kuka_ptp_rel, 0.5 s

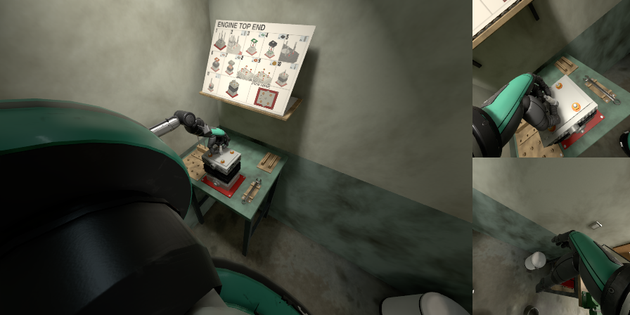R joints 25 69 24 112 74 -107 13, 378 -440 533, 0 0 -100, 100 0 0, 96, tips 15 -12 123, 21 106 124, 4 106 125, -13 107 122, -28 104 102. L joints -30 58 27 104 75 -54 -6, 392 459 203, 0 -17 -98, -100 5 0, 12, tips 18 -28 106, 18 -66 108, 6 -44 74, -10 -40 66, -21 -39 60. Torso joints 444. Base. Head 43 45. Camera 60 55 680, 52 48 -71, 68 -73 0

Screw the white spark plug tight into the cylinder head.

L: PTP_REL {A1 0.95, A2 -0.46, A3 -2.24, A4 -1.35, A5 -0.39, A6 1.49, A7 -0.91}
L: GRIP(11.7)
L: SET_thumb({thumb_x 0.0, thumb_y -1.1, thumb_z 0.0})
L: SET_index({index_x 0.0, index_y 1.5, index_z 0.0})
